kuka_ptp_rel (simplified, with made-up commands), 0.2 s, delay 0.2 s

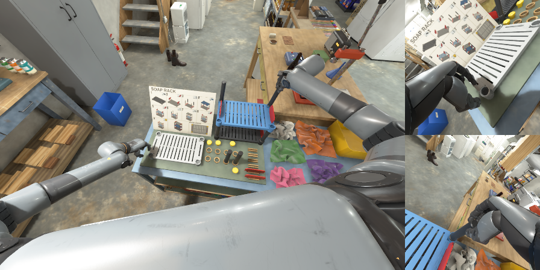R joints 25 70 -33 83 47 -50 46, 640 -522 346, 3 -1 -100, 92 -39 3, 15, tips 16 32 123, 25 63 124, 6 63 124, -14 43 57. L joints 22 60 -66 91 49 -16 8, 506 267 106, 0 1 -100, -78 62 0, 19, tips 16 -22 123, 26 -71 125, 6 -44 75, -13 -40 66. Torso joints 916. Base. Head -10 59. Camera 119 -13 855, 51 -9 -86, -17 -99 0

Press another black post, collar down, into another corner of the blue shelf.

R: PTP_REL {A1 -0.07, A2 0.06, A3 0.03, A4 0.12, A5 -0.03, A6 0.00, A7 0.07}
R: GRIP(0.6)
L: PTP_REL {A1 -0.05, A2 0.03, A3 0.03, A4 0.03, A5 -0.04, A6 0.03, A7 0.01}
L: GRIP(19.0)
